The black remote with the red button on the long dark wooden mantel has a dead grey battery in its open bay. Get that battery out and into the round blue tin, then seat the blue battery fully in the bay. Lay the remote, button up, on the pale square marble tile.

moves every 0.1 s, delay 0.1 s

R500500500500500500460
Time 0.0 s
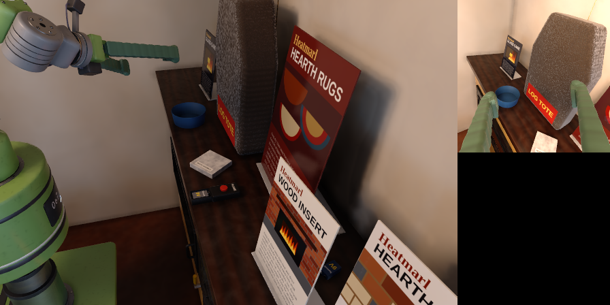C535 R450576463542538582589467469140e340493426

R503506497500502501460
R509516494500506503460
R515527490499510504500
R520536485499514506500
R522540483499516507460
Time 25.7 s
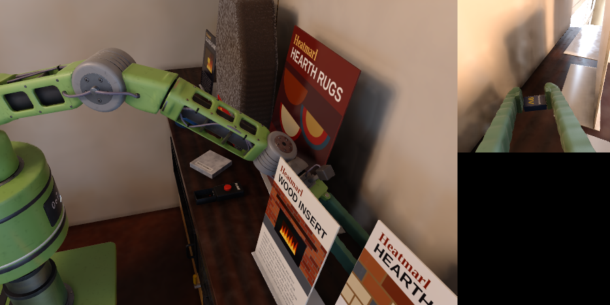C535 R577647350562552440432497427044e438569412

R499481501501502502500
R498481501501501502500
R498480501501500503500
R497479502501500503500
R496478503501500503500
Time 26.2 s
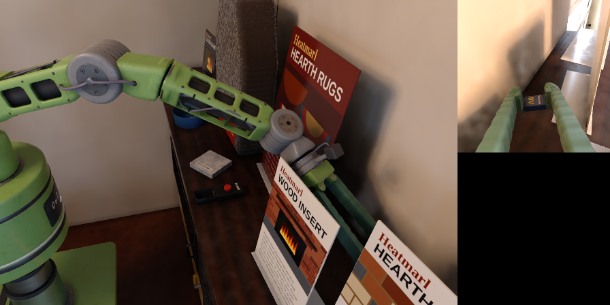C535 R576636350558555440431495428044e436564413

R495475503501499503500
R495472504501499503500
R492471506501497503500
R491468509501495502500
R486464512500493502500
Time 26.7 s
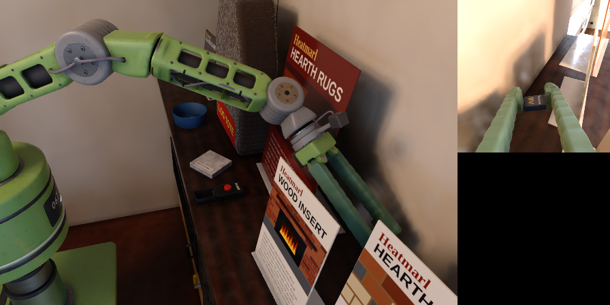C535 R573622353557559443434493425044e433555414

R482462515499490501500
R478462517499486500500
R475463518498484498500
R472467520498482497500
R470472523498480497500
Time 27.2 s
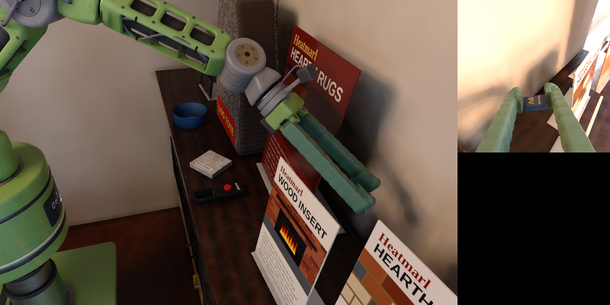C535 R561601362571555457454491412044e415528414

R468476528498478496500
R467480533498476496500
R467487540498473496500
R467496545499472498500
R471502547499471500500
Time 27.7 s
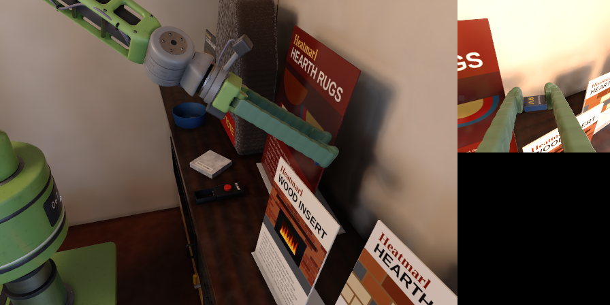C535 R544588380588547491496488401044e390508413

R474506547499470502500
R475511544500470503500
R474517539500470504500
R473524534500471505500
R472530530500471505500
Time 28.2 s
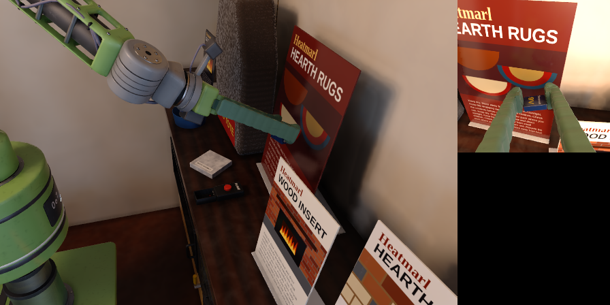C535 R528593404578551536549487414044e385506408

R471534527501470505500
R469537523502471505500
R468539520503471504500
R468540519503471503500
R468542518503472503500
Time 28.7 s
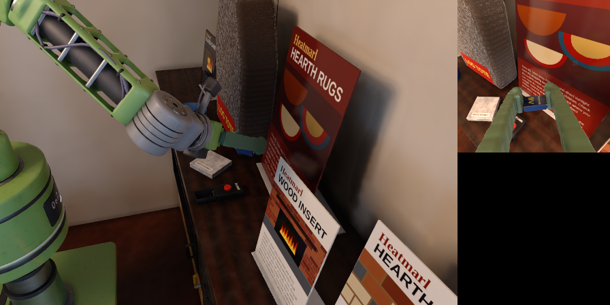C535 R511613418543555572587494452044e398517397

R469543517503472503500
R469543516503472502500
R469543515503473501500
R470542515503474501500
R472540514503476501500
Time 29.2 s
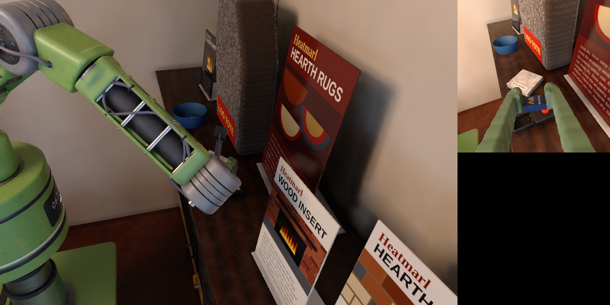C535 R493636427498551586600499503044e418541390

R479534510502482501500
R485526506502487501500
R490520502501492500500
R495517501500496500500
R498510501
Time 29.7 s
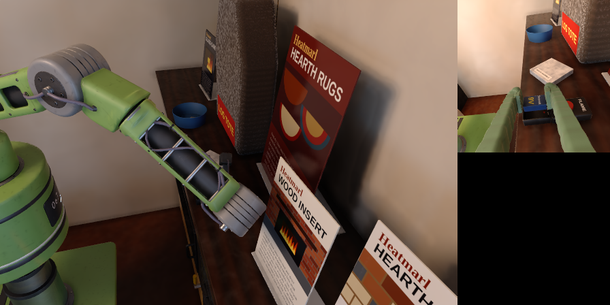C535 R484651431474548584596500529044e429560391

hold
R500499500
hold
R500500500
R500504500
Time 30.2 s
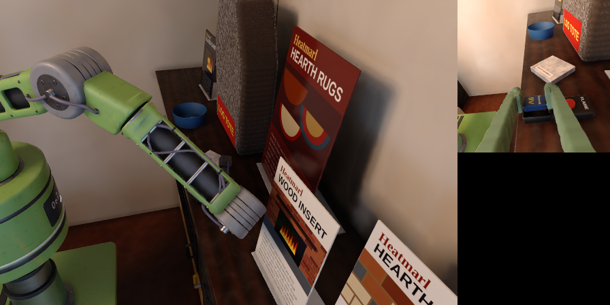C535 R483654431473548584595500531044e430562392

R500507500
R500508500
R500508500500500500511
hold
hold
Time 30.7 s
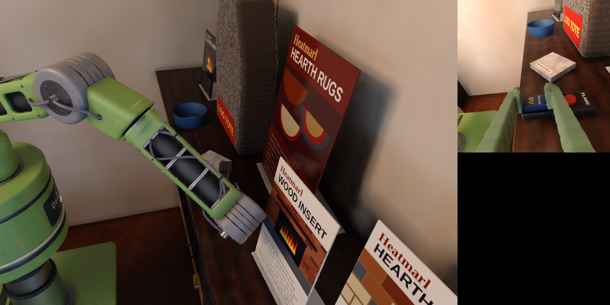C535 R483657431473548584595500531044e431564391

hold
hold
hold
hold
hold
R501492501499507500500
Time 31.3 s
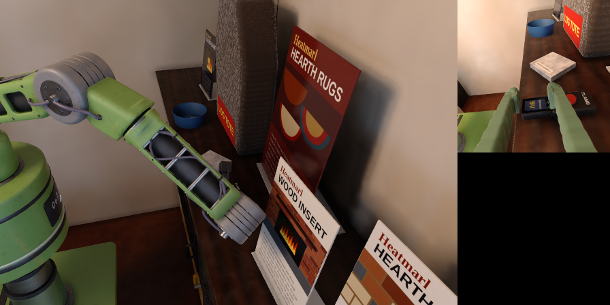C535 R483657431473548584595500531055e431564391

R503484501499516500520
R504484501498523499500
R506490501497528499500
R508496502496530500500
R508500502496530501500
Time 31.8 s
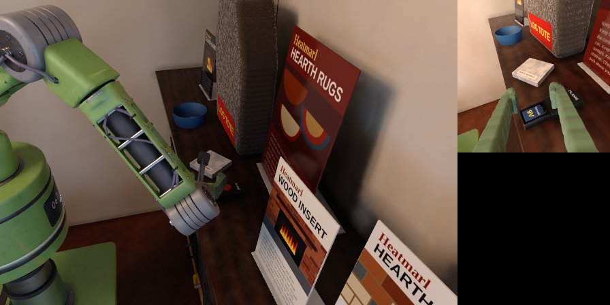C535 R486651432508551586600499491067e420544390

R508502502497529501500
R508502502497530502500
R508502502497530502500
R508501502497529502500
R508502501497529503500
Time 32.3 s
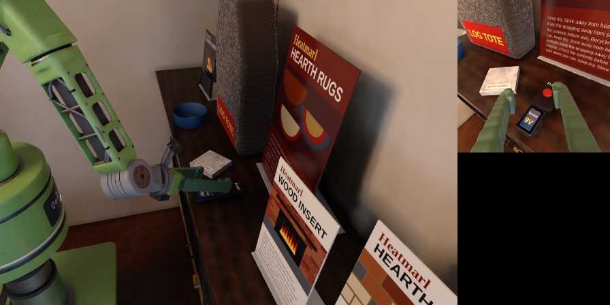C535 R490652433552556565578500438075e406523397

R507502500498528503500
R506501500498526502500
R507501500498525502500
R506502500499521502500
R504501499499515502500
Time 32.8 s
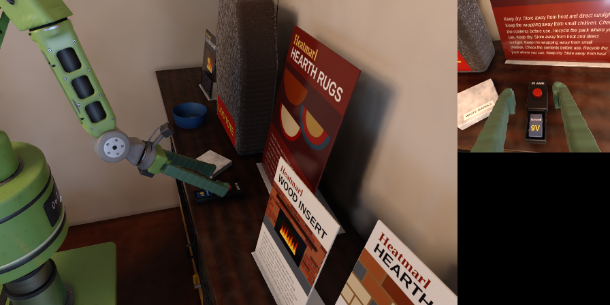C535 R494653434573561531539500408075e399514414

R503500498500509501500
R501500500500504500500
R500500500
hold
R500500500500500500489
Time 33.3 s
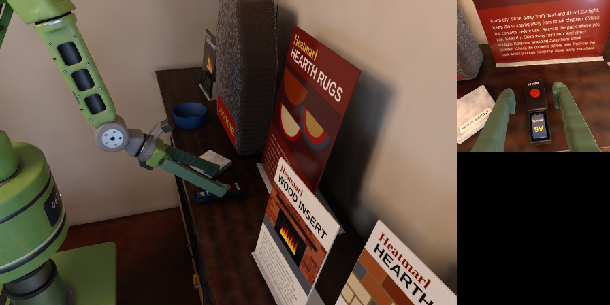C535 R494653434576562522528500404075e398512420

R504508500
R508520502
R509524502500499500500
R506520501
R502511500
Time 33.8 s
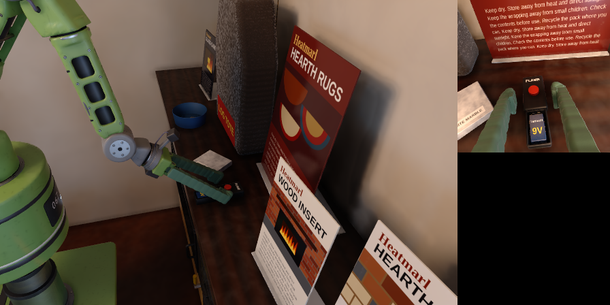C535 R497662434575562523529500404066e405517419

R501504500
hold
R500500500500500500473
hold
hold
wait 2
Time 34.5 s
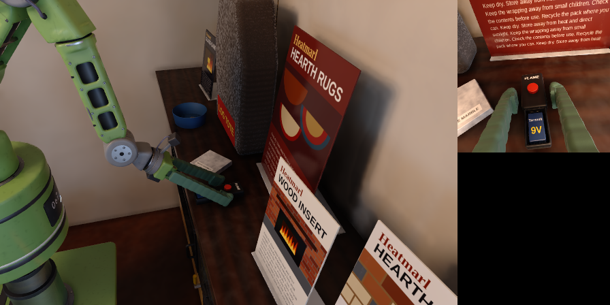C535 R498663434575562523529500404064e408520419

hold
hold
hold
hold
hold
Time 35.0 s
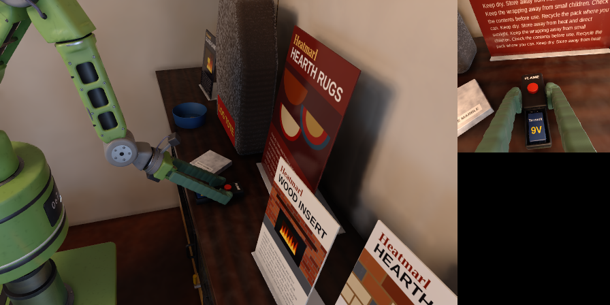C535 R498663434575562523529500404047e408520419

hold
hold
R499489500
R498477501
R493467509500498500500
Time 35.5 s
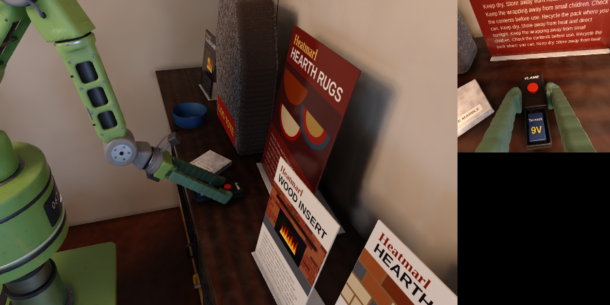C535 R498662434576562523529500404047e406519419

R489465519500495500500
R486477532500493500500
R485491541500492500500
R487500546501492500500
R491503548501491500500
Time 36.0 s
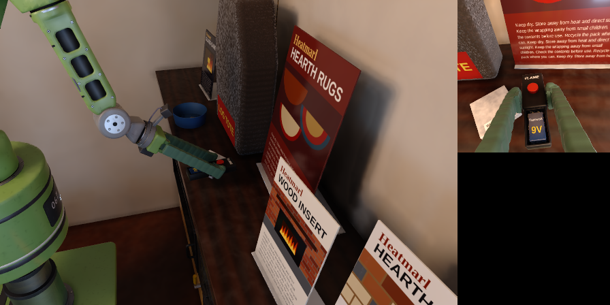C535 R491648447573562529537499407047e393509425

R494505548500491500500
R499509545501492500500
R503516532501494500500
R504521517
R503518506
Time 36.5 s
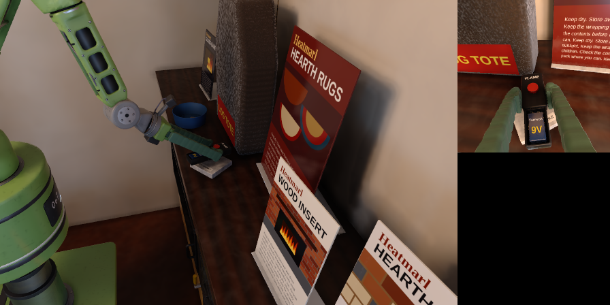C535 R489653471568562539550500413047e398512435

R501511501500499500500
R500505499
hold
hold
hold
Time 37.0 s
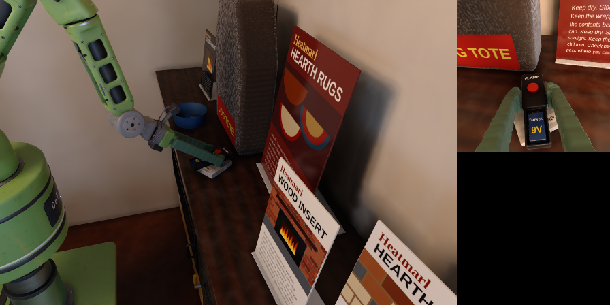C535 R490659473568562540551500414047e404516436

R500500500500500500528
hold
hold
hold
hold
hold
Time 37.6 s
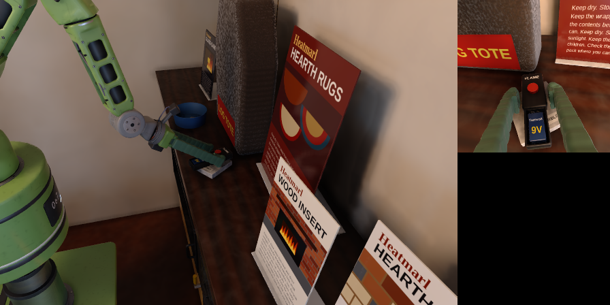C535 R490659473568562540551500414061e404516436

hold
hold
R498494499
R497482498
R493469496
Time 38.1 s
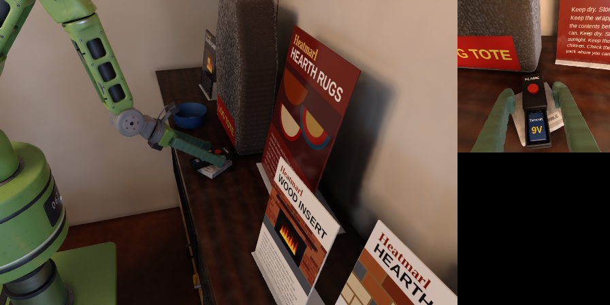C535 R490657473568562540551500414075e403516436

R488458493
R482454490
R478455487
R479463487
R484473491
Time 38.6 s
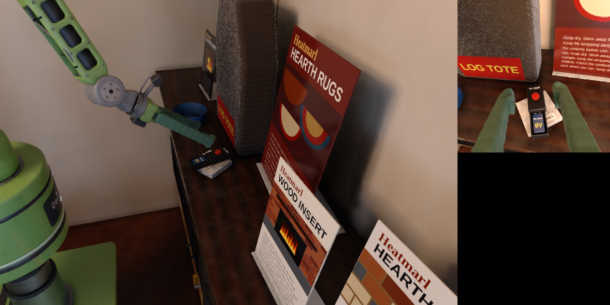C535 R481634468568561540551500414075e378501431

R491484495
R496494498
hold
hold
hold
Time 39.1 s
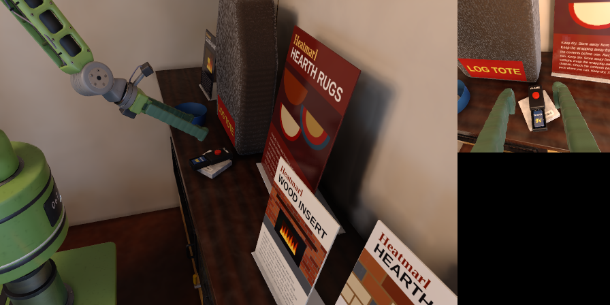C535 R477628465568562540551500414075e367497429

hold
hold
hold
hold
hold
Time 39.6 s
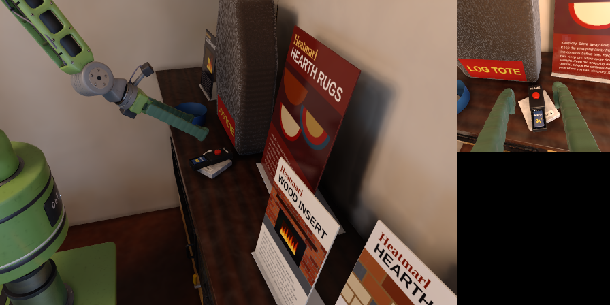C535 R477628465568562540551500414075e367497429

hold
hold
hold
hold
hold
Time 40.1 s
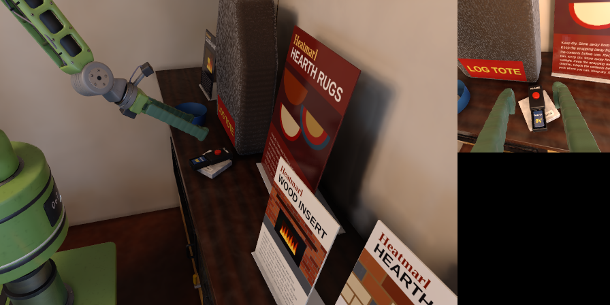C535 R477628465568562540551500414075e367497429

done
